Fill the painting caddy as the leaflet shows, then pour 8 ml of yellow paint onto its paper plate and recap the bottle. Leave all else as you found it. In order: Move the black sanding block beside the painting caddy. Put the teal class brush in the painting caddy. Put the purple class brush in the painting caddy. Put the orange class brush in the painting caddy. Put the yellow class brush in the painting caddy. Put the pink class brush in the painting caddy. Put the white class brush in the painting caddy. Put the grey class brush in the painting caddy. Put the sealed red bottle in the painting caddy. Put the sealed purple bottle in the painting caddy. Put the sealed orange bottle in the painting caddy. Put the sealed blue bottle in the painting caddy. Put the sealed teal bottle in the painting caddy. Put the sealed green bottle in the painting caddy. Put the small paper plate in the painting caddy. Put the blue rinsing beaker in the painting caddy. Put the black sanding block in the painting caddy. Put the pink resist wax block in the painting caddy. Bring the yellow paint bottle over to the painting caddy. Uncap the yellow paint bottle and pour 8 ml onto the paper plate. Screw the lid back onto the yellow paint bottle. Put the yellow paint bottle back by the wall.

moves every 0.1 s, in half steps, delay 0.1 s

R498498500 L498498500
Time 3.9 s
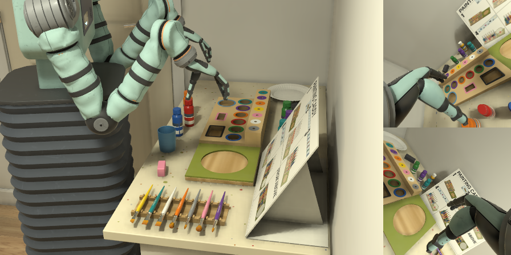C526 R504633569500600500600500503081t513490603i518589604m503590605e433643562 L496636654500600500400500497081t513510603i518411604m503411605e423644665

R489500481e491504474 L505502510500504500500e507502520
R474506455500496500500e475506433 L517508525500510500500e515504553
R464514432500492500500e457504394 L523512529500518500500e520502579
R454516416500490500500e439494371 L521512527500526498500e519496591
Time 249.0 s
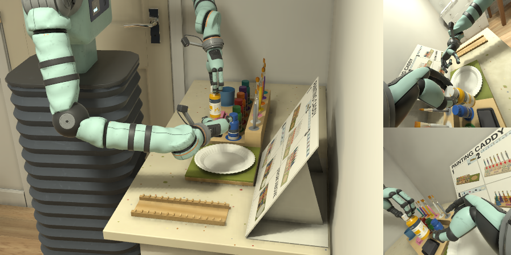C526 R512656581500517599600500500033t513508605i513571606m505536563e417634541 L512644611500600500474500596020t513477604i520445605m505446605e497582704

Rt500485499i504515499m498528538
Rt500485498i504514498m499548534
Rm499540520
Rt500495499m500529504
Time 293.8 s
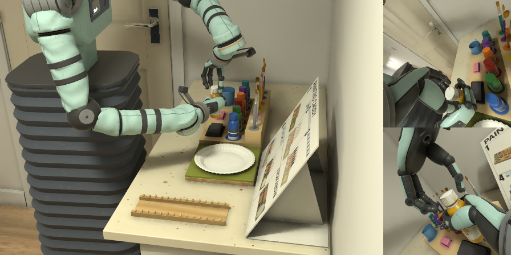C526 R511656623496510599600498504000t512543600i518540602m504529597e422637556 L511645612501600502553501415042t513488604i520434605m505434605e494580653

Lt500497500i500503500m500503500
Lt500495500i500505500m500505500
hold
Lt500496500i500505500m501505500
Lt500497500i500504500m501505500
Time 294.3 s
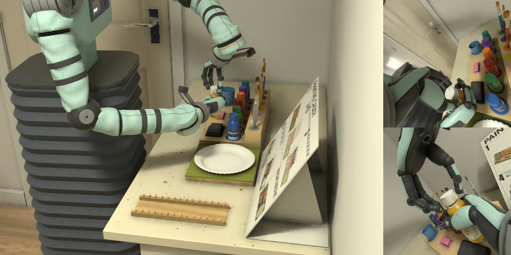C526 R511656623496510599600498504000t512543600i518540602m504529597e422637556 L511645612501600502553501415033t513484604i520438605m505438605e494580653

Lt500497500i500505500m500505500
Lt500497500i500504500m500505500
Lt500497500i500504500m500505500
Lt500501500i500504500m500505500
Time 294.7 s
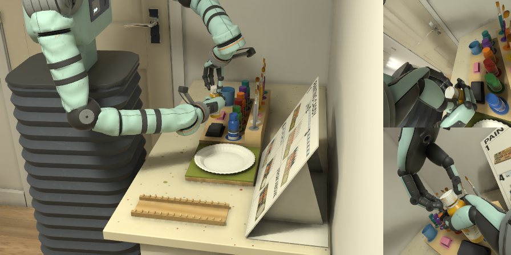C526 R511656623496510599600498504000t512543600i518540602m504529597e422637556 L511645612501600502553501415025t513481604i520444605m505444605e494580653

Li500505500m500505500
Li500505500m500500499
Li500503500
Lt500493499i499501499m500504498
Lt501487498i499503498m499507498
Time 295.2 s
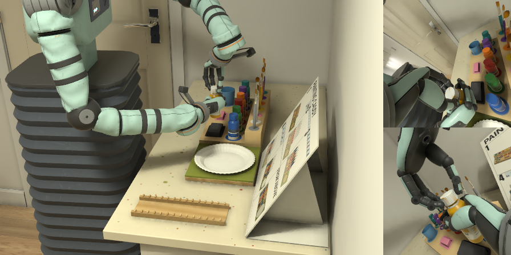C526 R511656623496510599600498504000t512543600i518540602m504529597e422637556 L511645612501600502553501415023t513483604i521448606m506447605e494580653

Lt500492499i499502499m500505499
Lt500491499i499504499
Lt500490498i499505499m500506498
Lt501489498
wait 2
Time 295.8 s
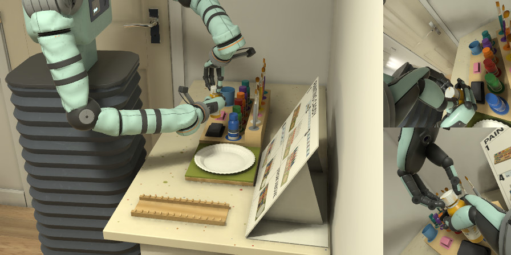C526 R511656623496510599600498504000t512543600i518540602m504529597e422637556 L511645612501600502553501415020t513480604i520448605m506448605e494580653

L498498500500492500500
L498498500500484498500
L498498502500476498500
L498496502500468500500
